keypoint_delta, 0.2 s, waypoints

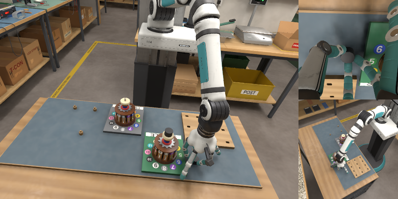R 233 604 434, 0 100 0, -57 0 82, 23, tips 0 -20 146, 100 -33 139, 11 15 146, -12 16 146, -100 -33 140. Base. Camera 639, 5 60 80, 100 -8 0

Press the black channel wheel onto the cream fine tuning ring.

R499468501492501512509500488t500519490i494502504m490487491r509486491l500500500 B500500500
